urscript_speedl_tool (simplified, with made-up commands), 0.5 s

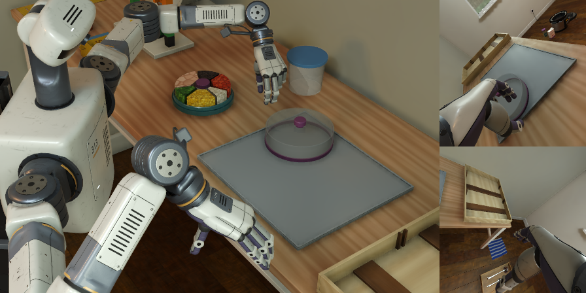R 11 822 825, 0 100 0, 100 0 -10, 96, tips 15 -12 123, 21 106 124, 4 106 125, -13 107 122, -28 104 102. L 119 1041 1663, 0 100 -1, -34 1 94, 47, tips 15 -16 124, 24 -78 125, 6 -78 125, -10 -40 66, -22 -39 59. Base. Camera 1156, 0 59 81, 100 1 0

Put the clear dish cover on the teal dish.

right: speedl(in_tool([0.000, 0.000, 0.000, 0.00, 0.00, 0.00]), a=5)
right: rq_move(0)
right: set_thumb([0.000, 0.000, 0.000])
right: set_index([0.000, 0.000, 0.000])
right: set_middle([0.000, 0.000, 0.000])
right: set_ring([0.000, 0.000, 0.000])
right: set_little([0.000, 0.000, 0.000])
left: speedl(in_tool([-0.094, -0.168, 0.002, -0.02, 0.00, 0.00]), a=5)
left: rq_move(130)
left: set_thumb([0.000, 0.000, 0.000])
left: set_index([0.000, 0.000, 0.000])
left: set_middle([0.000, 0.000, 0.000])
left: set_ring([0.000, 0.000, 0.000])
left: set_little([0.000, 0.000, 0.000])
set_base([0.000, 0.000, 0.000])
